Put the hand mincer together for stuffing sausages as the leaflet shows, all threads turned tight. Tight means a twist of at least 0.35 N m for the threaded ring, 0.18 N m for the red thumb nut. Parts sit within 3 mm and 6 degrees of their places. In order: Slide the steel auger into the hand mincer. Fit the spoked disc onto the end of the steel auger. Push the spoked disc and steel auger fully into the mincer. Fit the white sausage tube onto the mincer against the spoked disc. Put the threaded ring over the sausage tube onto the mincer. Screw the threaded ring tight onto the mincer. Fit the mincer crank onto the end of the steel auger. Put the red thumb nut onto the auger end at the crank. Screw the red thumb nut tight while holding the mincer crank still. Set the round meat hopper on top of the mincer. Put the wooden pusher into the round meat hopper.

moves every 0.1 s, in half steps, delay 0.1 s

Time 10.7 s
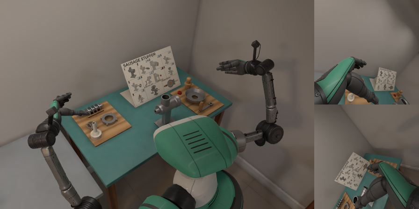C542 R584656495410537524537534586096t515488623i521606624m504606625r487607622l472604602e644708435 L425661423561535571570518431096t515512623i521394624m504394625r487393622l472396602e442724342

hold
B503503501
B511511502
B521520504
B527527506
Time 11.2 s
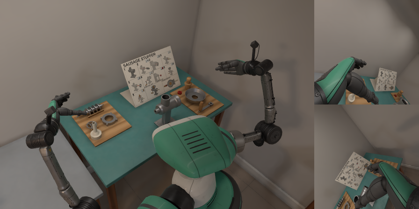C542 R579657494410536523536535587096t515488623i521606624m504606625r487607622l472604602e637708434 L420661421560535572571518432096t515512623i521394624m504394625r487393622l472396602e436724340

B529528507
R496498498 B525524506
B517516504
hold
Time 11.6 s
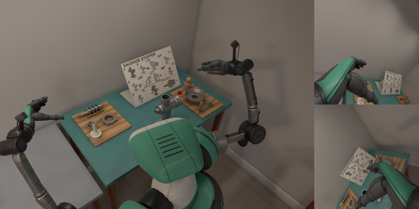C542 R558656492410537522535534587096t515488623i521606624m504606625r487607622l472604602e621708433 L401662416559534573572517433096t515512623i521394624m504394625r487393622l472396602e422724336

hold
hold
hold
hold
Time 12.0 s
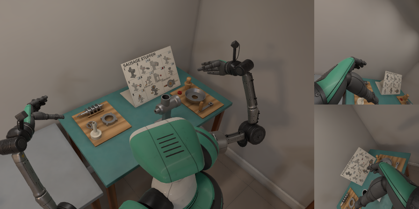C542 R561657492409536522535535587096t515488623i521606624m504606625r487607622l472604602e621708433 L403661416559535573572518433096t515512623i521394624m504394625r487393622l472396602e422724336

hold
hold
hold
hold
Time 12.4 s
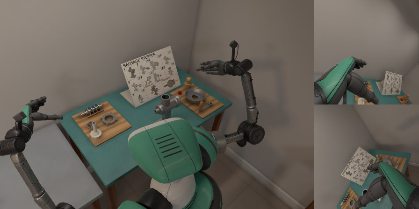C542 R560656492410537522535534587096t515488623i521606624m504606625r487607622l472604602e621708433 L402661416559535573572518433096t515512623i521394624m504394625r487393622l472396602e422724336

hold
R484502510502492506500t500503501i500497501m500497500r500497500l500498501
R471504523504484512500t500508501i500492501m500491500r500491500l500494503
R459506533505476518500t500512501i500489501m500488500r500488500l500492504
